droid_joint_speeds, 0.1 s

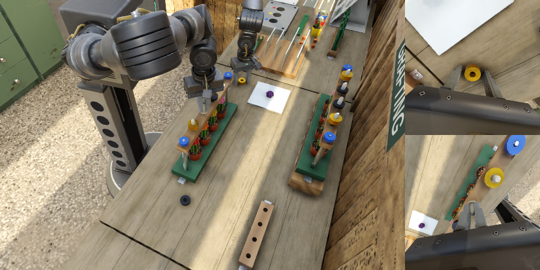R joints 126 29 -112 135 -66 20 68, 391 -193 206, 0 0 -100, -82 -58 0, 11. L joints 100 25 -123 115 -60 -4 -59, 456 198 14, 0 0 -100, -82 -58 0, 49. Torso joints 709. Camera 570 -797 847, -18 60 -78, 96 29 0

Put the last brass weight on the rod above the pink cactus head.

[-0.02, 0.00, -0.01, 0.00, 0.00, -0.03, 0.00, 1.00, 0.00, 0.00, 0.00, 0.00, 0.00, 0.00, 0.00, 0.56, 0.000]
